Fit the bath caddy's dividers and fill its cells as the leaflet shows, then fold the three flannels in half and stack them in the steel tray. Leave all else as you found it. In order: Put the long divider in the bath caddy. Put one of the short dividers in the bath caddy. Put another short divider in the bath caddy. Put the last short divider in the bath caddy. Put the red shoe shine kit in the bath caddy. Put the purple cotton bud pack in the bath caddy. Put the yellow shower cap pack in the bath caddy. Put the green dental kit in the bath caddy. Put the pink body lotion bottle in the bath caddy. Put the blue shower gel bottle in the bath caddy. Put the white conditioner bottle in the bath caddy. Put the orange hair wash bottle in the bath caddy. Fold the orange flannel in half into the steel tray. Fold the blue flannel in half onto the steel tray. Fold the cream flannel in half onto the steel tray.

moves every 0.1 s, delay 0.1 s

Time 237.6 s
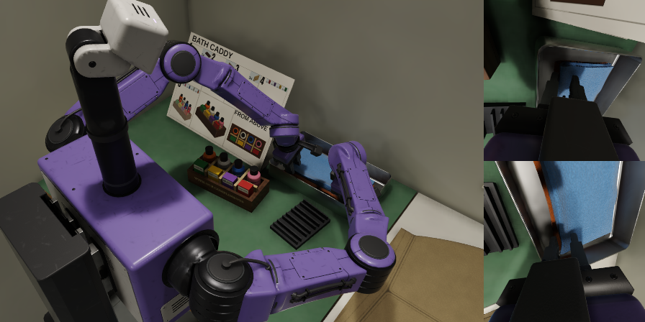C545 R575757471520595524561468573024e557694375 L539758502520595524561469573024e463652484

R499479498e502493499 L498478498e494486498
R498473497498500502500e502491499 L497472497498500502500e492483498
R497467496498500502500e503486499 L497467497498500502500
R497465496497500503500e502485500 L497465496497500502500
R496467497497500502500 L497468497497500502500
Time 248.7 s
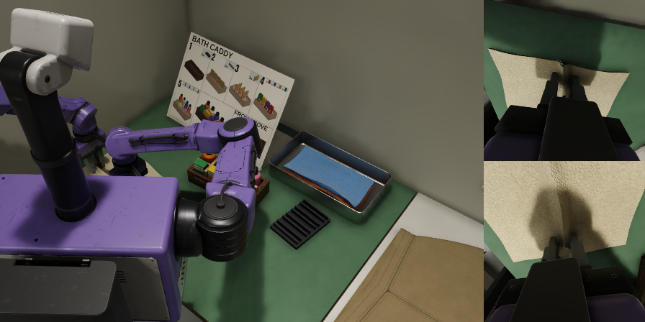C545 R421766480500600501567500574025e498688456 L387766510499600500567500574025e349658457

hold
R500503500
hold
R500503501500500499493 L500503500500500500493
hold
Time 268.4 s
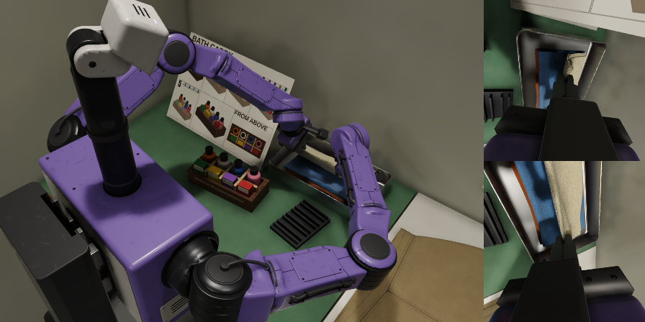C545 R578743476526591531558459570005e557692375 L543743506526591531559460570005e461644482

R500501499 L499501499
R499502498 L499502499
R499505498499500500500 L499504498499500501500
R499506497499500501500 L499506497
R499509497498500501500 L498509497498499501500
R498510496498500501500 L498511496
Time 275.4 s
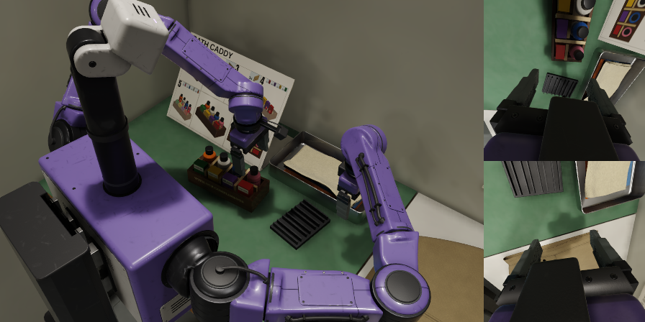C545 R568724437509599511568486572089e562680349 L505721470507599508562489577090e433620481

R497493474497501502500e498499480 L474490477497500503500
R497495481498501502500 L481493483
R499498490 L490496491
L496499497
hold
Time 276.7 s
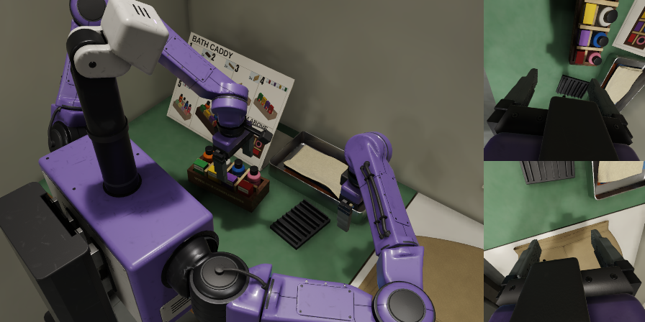C545 R567722427507599508569490571093e561679340 L495717462504600505563493578094e425617480

done
